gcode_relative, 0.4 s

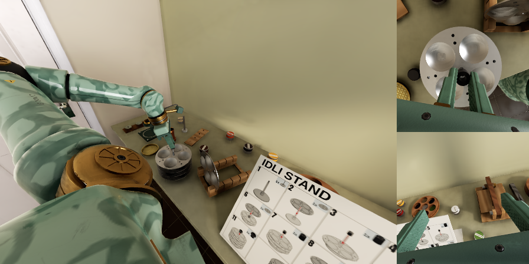R 440 -296 455, 85 18 -50, 22 -98 1, 110. L 268 513 174, 24 -8 -97, -35 -94 -1, 18. Base. Head 59 34. Camera 134 75 537, 43 70 -56, 85 -52 0

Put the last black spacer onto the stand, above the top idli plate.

T2 G91 G1 X0.2 Y-0.3 Z-6.6 A0.0 B0.0 C0.0 S0.0
